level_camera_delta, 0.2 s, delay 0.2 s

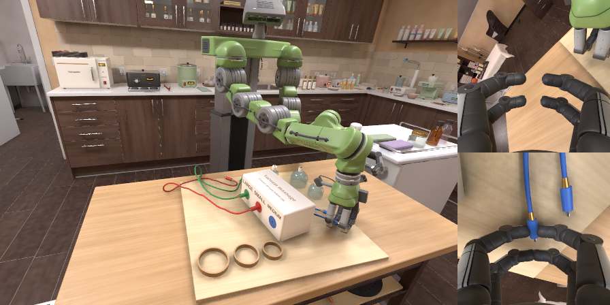R 352 460 520, 9 99 -10, 71 0 71, 6, tips 19 -11 129, 18 11 130, -18 5 127, -18 -6 128. L 465 348 621, 34 46 -82, -73 68 8, 20, tips 18 18 130, 18 -18 130, -18 -18 130, -18 18 130. Base. Camera 479, 2 41 91, 100 -5 0

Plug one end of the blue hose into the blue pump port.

R509508494500495499494t499505497i500489494m500495497r500506497 L500500500500500500501t500500500i500500499m500500499r500500500 B500500500
